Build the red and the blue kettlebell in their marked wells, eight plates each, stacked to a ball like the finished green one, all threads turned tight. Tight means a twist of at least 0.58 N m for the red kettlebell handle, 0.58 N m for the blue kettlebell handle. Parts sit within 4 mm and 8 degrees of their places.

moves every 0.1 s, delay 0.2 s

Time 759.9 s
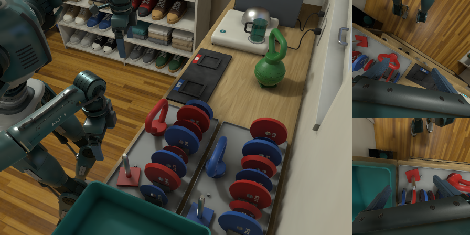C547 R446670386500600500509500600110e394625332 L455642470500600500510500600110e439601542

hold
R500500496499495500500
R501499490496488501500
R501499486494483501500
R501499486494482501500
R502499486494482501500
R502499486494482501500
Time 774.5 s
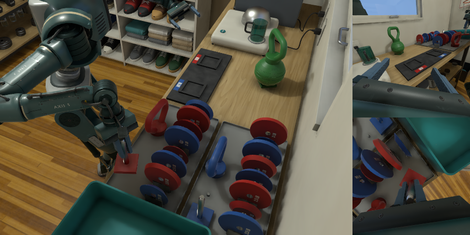C547 R461677387513598485427500432018e380630381 L516683589550509414418535455110e417655629

R527477543504491502500e551496480
R528481545504491502500e555497482
R528484546504491501500e561495488
R528487547503491501500e561492491
R527490548503491501500e562492497
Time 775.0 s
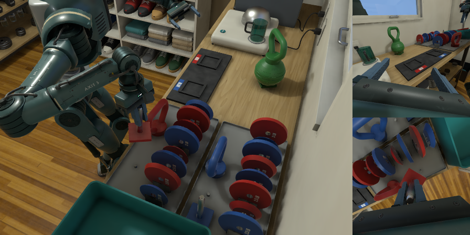C547 R475665408510599495440502420018e408627371 L516684589550509414418535455110e417655629

R527492548503490500500
R526494549503490500500
R525496549502490500500
R525498549502490500500
R525499549502490500500
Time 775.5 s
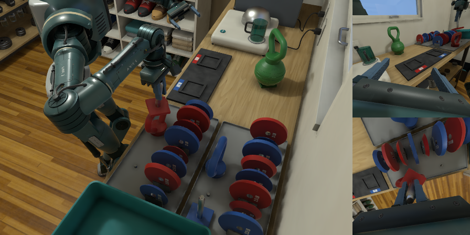C547 R489663434509600501455505411018e441622373 L516684589550509414418535455110e417655629

R524500549501491500500e554494528
R524501549501491500500e550494531
R524503549501490500500e546496534
R523504549500490500500e543498537
R523504549500490499500e539498540
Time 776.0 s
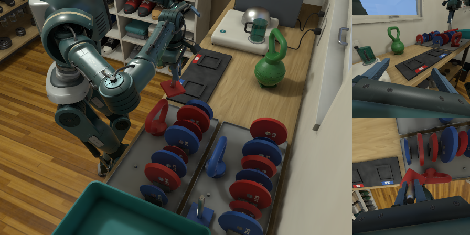C547 R502664460508600504471506404018e469620389 L516684589550509414418535455110e417655629

R523505549500490499500e534498540
R524505548500491499500
R524505548500491499500
R524506548499490499500
R523507548499490498500
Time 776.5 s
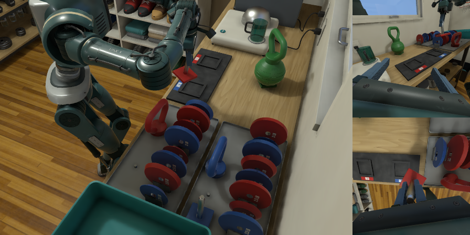C547 R514668486509599505488506401018e487620412 L516684589550509414418535455110e417655629

R523507548499491498500
R523507547500491498500
R523507548500491497500e509502548
R523508548499491496500e505500549
R523509548499490496500e502502551
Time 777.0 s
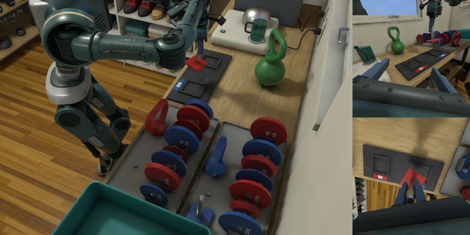C547 R526673512511599505505504400018e496622438 L516684589550509414418535455110e417655629

R523511547499490495500e499506553
R522514546500491495500e495507553
R520519545500491495500e490511552
R520523543500490494500e486512552
R517525537500490494500e483515547
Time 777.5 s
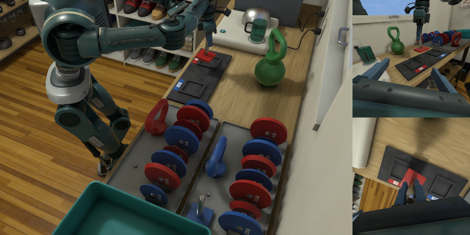C547 R538682537518598506523502403018e494626466 L516684589550509414418535455110e417655629

R511516521500494495500e489510529
R505504507e495502509
R503497498e501498501
Re501498498
hold
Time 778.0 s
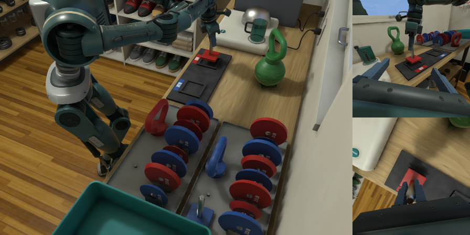C547 R542689548524597508532500405018e489630480 L516684589550509414418535455110e417655629

hold
R500501499503500501500
R500505499506499502500
R500507499507499503500
R499507499507500503500
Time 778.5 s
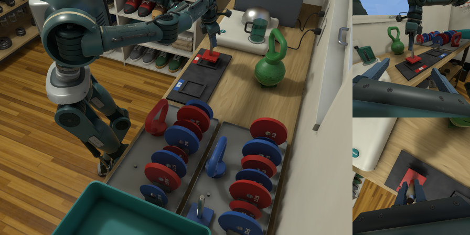C547 R542691548522597512532505405018e490631477 L516684589550509414418535455110e417655629

R499506500505500502500
R500505499503500501500
R501503497
R502499494
R501498495
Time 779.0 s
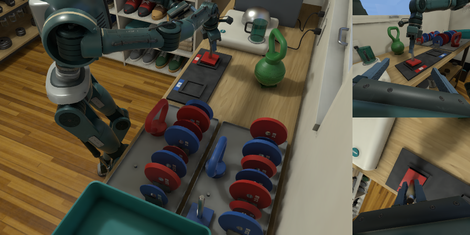C547 R543695547519596520532513406018e491635473 L516684589550509414418535455110e417655629

R500498498499500499500
R499500501495500498500
R499502503493500497500
R498504504492500497500
R498505505494500498500
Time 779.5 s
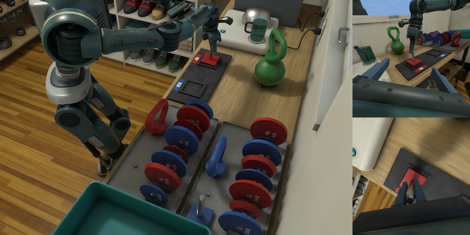C547 R542696547521597515532507406018e491634476 L516684589550509414418535455110e417655629

R498503503496500499500
R499499502
hold
R499498501501500500500
hold
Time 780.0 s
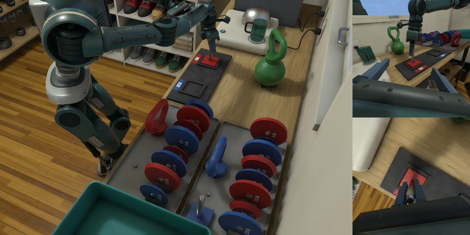C547 R542698548523597508532500405018e488634481 L516684589550509414418535455110e417655629

hold
R500500501501500500516
hold
hold
R500501499
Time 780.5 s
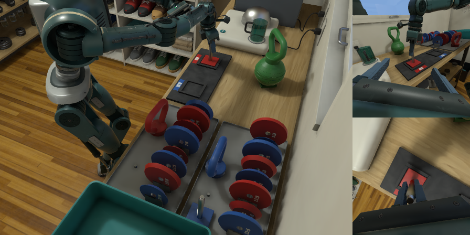C547 R542697548524597509532501405026e488634481 L516683589550509414418535455110e417655629

R500499499
R500487500
R500472500
R500460500
R500456496e505475493
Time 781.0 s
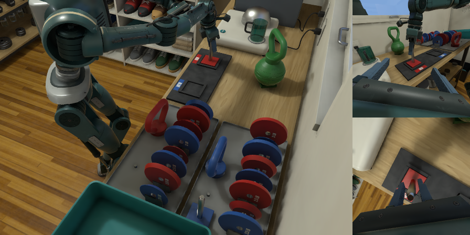C547 R542692548524597509532501405034e489632480 L516684589550509414418535455110e417655629

R500463482500504501500e510478477
R500475465501508502500e514484459
R500487452501509502500
R501492446501507501500
R500498444501506501500
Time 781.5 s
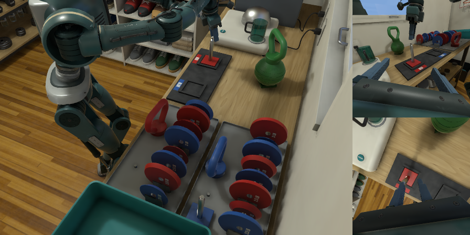C547 R542675536523597508524503403034e495622464 L516684589550509414418535455110e417655629

R500500444501506501500
R499501444500505501500e498497447 L500500500
R499500444500505500500
R499500445500505500500
R499500445501506499500
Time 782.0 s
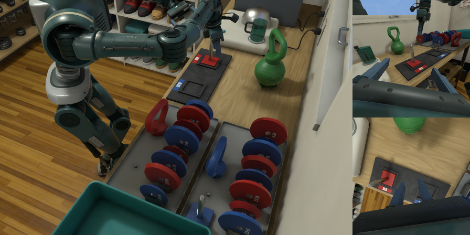C547 R542675506524597507514504401034e495622435 L516684589550509414418535455110e417655629

R498501445501506499500
R498502444500505499500
R498502444500505499500e479500457
R498502445500506498500e477498460
R498501445500506498500
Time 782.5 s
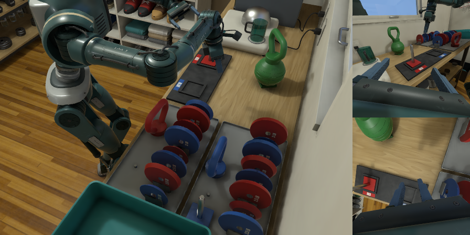C547 R541675477526596506504505400034e486623409 L516683589550509414418535455110e417655629

R498502445500505497500
R498502444499505497500
R498502444499506498500
R498502445499506498500
R498503444499506497500
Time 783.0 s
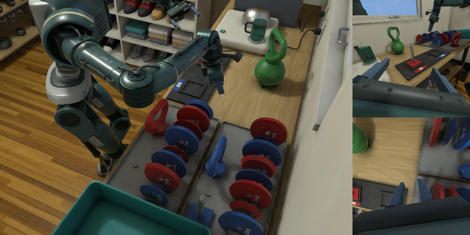C547 R540676447531595503494505400034e471624390 L516683589550509414418535455110e417655629

R498502444499506497500
R498502444499505497500
R498503444499505497500
R498503444498506496500
R498502444498506496500
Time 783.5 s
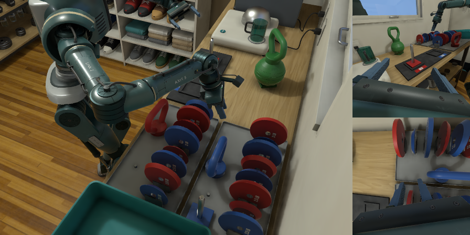C547 R539678418537593498484504401034e454625379 L516683589550509414418535455110e417655629

R498502445498506497500
R498502444498506497500
R498503444498506496500
R498505444498506496500
R499506444498506496500
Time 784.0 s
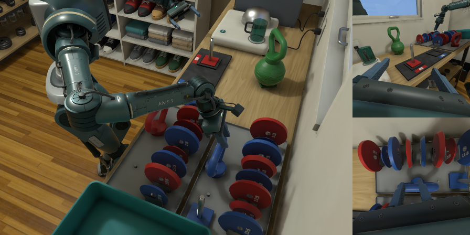C547 R537679388542590491474502404034e441625374 L516683589550509414418535455110e417655629

R501509445497506496500
R503511445497507496500
R505515447497507496500
R506516451498506496500
R504511470498504498500
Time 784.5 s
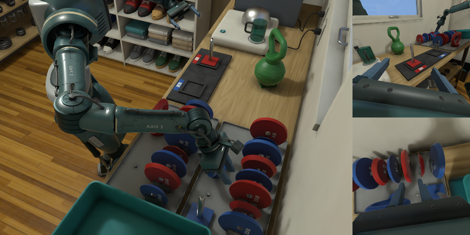C547 R538684358547586482463501407034e438625373 L516683589550509414418535455110e417655629

R501504489
hold
hold
R507512501
R514524501501499499500
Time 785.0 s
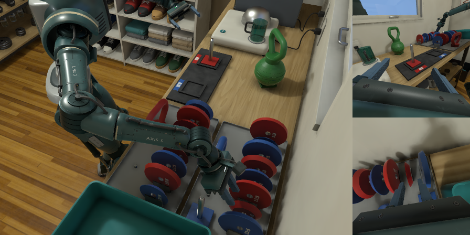C547 R539687351548585479459500409034e440625373 L516683589550509414418535455110e417655629

R517529500
R515526496500500500500
R512520496
R508515497
R504508498
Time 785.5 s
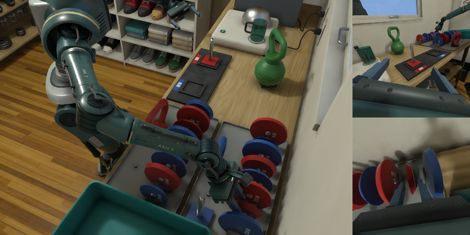C547 R546700350548585480460501408034e450630377 L516683589550509414418535455110e417655629

hold
hold
R500499500500500500466
hold
hold
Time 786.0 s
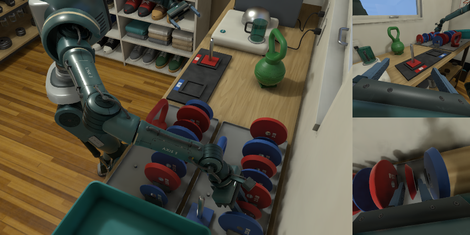C547 R548702349548585480460501408029e452631378 L516683589550509414418535455110e417655629

hold
hold
hold
hold
hold
R500490501
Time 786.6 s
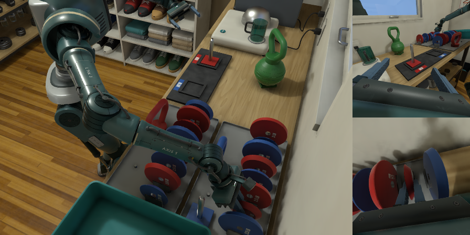C547 R547701349548585479460500408014e452631378 L516683589550509414418535455110e417655629

R500478500
R501464500
R500456501501501498500
R496448505502505498500
R492445510503509497500
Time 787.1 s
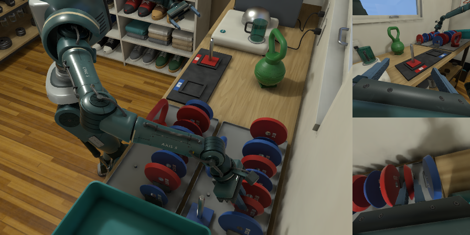C547 R548690349548586479459501409014e449628377 L516683589550509414418535455110e417655629

R489448520504511496500
R488455531506511495500
R488464541507511495500
R488471547508510495500
R489478552508509495500
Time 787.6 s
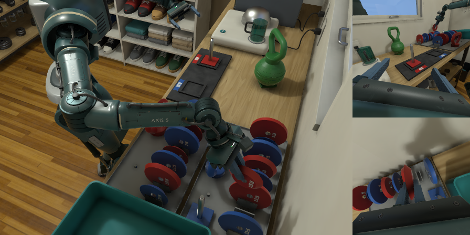C547 R542665361549584478444511418014e440624373 L516683589550509414418535455110e417655629

R490483555509508495500
R493488557509508494500
R494491558509507494500
R495493559510507494500
R496495558510506495500
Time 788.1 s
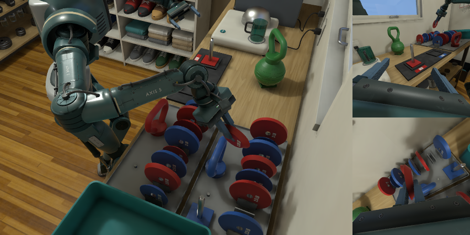C547 R538657390554583483434529431014e438623373 L516683589550509414418535455110e417655629

R497498558510506494500
R498498558509506493500
R498499558509506493500e522499508 Le500500500
R499499558509505493500e525498510
R499499558509505493500
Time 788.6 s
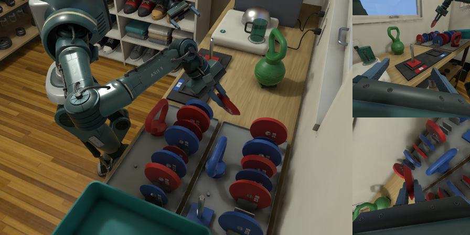C547 R536657420561579491431547445014e447624376 L516683589550509414418535455110e417655629

R499501558509505493500
R499500557509505492500
R498500557509505491500
R498500557509504490500
R498500557508504490500e537507532
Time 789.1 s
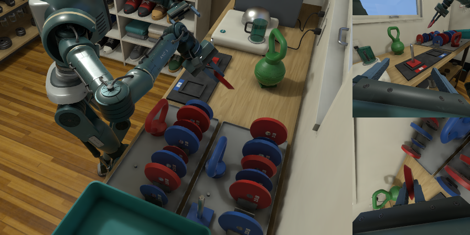C547 R536657451571571496434564460014e464626385 L516684589550509414418535455110e417655629

R498500557508504491500e538505539
R498500557508504490500
R499501556508503489500
R499503556507502489500
R499503556507501488500
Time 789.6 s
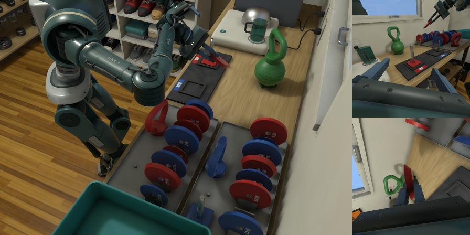C547 R535658481582557500445579475014e484631406 L516684589550509414418535455110e417655629

R499504557507500488500
R500505556507500488500e515513552
R501506556507499487500e511512552
R501509555506498486500e506515550
R502512554506497486500e502516547
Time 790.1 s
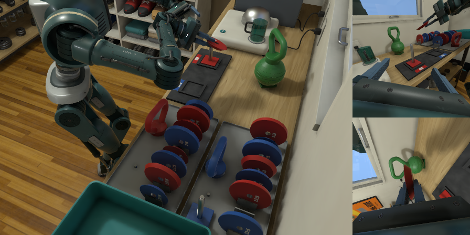C547 R535661511592538506463592487014e493639433 L516683589550509414418535455110e417655629

R503515553506496486500
R503519552506495485500
R502525549506495485500
R502526543506495486500
R502518526504496491500
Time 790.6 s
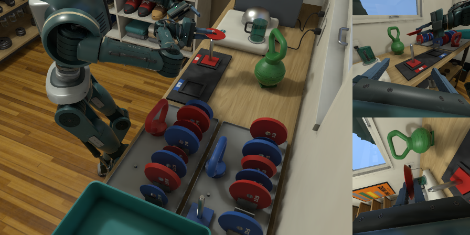C547 R537671539598512515488599496014e491649458 L516684589550509414418535455110e417655629

hold
hold
hold
R500505501e499500504
R498512502e497503506
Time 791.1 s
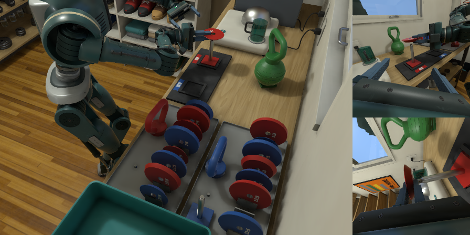C547 R537676546598505519495600499014e489653463 L516683589550509414418535455110e417655629

R498515502
R499515500500500499500
R500519499
R500526499
R500531498
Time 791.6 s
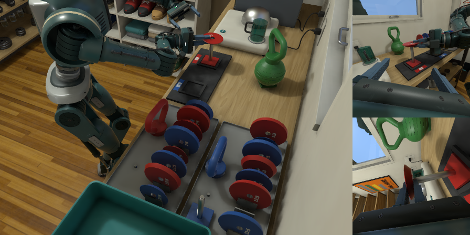C547 R536684547598504519496600500014e487657465 L516684589550509414418535455110e417655629

R500531498
R500528499
R500523498e493509508
R500512498
R500503499
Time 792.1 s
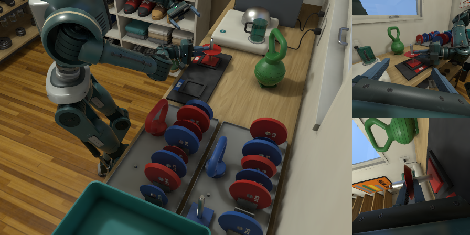C547 R536699547598504519496600499014e482664469 L516684589550509414418535455110e417655629

hold
hold
R500499499500501499540
R500499499500501499540
R500500499500500500540
R500500500500500500534
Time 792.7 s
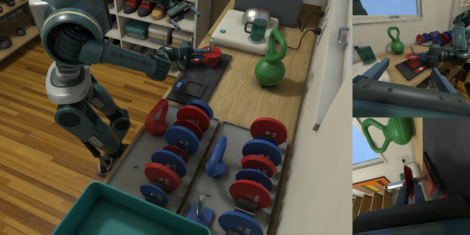C547 R537700547598504518496600499023e482664469 L516683589550509414418535455110e417655629

hold
hold
hold
hold
R498500500
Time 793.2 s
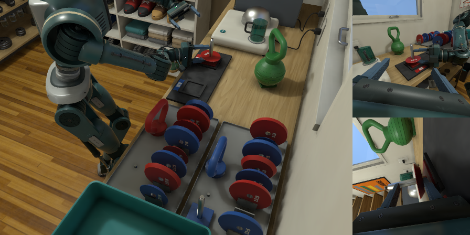C547 R537700547598505518495600499062e482664469 L516683589550509414418535455110e417655629

R492500498
R484500497
R473501495
R468502493499500501494
R476500487495502506500
R486497479490503511494e510492482
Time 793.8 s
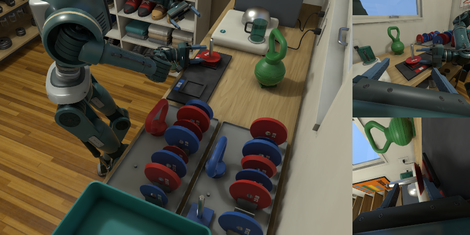C547 R529701545598505518495600499062e481666467 L516683589550509414418535455110e417655629

R495492465488503514500e516485470
R502487453488503514496e518480458
R507484447489503513500e516477451
R509483446489502513496e513474449
R510484445489500513500e508473448
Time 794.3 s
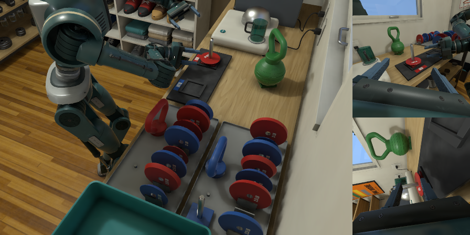C547 R524697528596527511475595482047e488658449 L516683589550509414418535455110e417655629

R510485445489499513497e503472447
R511485445489499512500e498471447
R511486445489499512496e493471447
R511488445489498512500e488471449
R510489445490497512500e483471451
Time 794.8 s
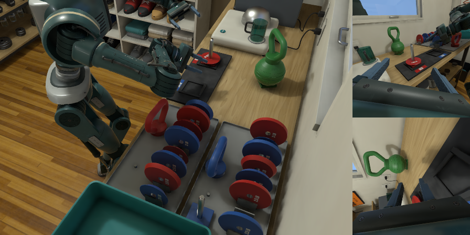C547 R529688499587550504455582464037e489643421 L516683589550509414418535455110e417655629

R511489445490496512500e479471454
R511491445489495511500
R511492444489494510500
R510493444489494510497
R511493444490494509500
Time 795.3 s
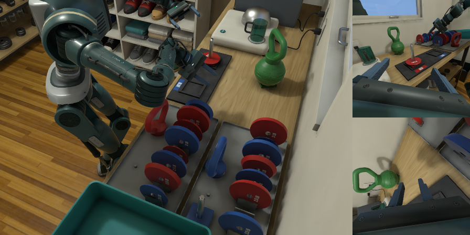C547 R535683470574567498443562446036e477630397 L516684589550509414418535455110e417655629

R511495444490494509500
R511496444489493508500
R511496444489493507500
R511496443489493507500
R512496444490492507500
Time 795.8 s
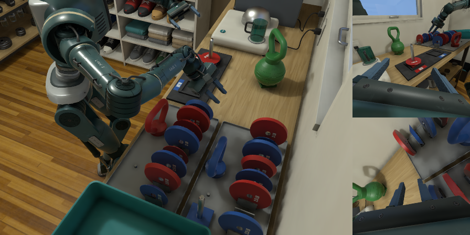C547 R541680440563577493442540429033e461625383 L516683589550509414418535455110e417655629

R512498444490492507500e485494491 Le499500500
R513500444489492507500
R515503444489492507500
R516507445489491507500
R519513448489491506500
